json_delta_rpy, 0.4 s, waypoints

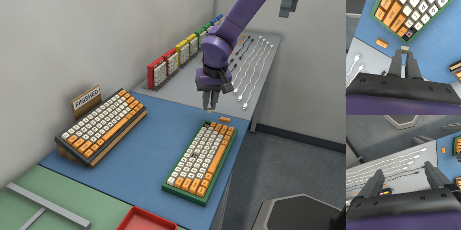R 353 -58 1146, 0 0 -100, 0 100 0, 94. L 466 248 905, 11 -14 -98, 80 60 0, 14. Camera 196 877 1320, 45 -69 -56, -84 -54 0

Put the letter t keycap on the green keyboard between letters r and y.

{"right": {"position": {"x": 0.0, "y": -0.2, "z": -0.1}, "rotation": {"roll": 0.0, "pitch": 0.0, "yaw": -0.1}}, "left": {"position": {"x": -12.0, "y": 75.3, "z": 15.2}, "rotation": {"roll": 0.0, "pitch": 0.5, "yaw": 58.6}, "grip": 0.12}}
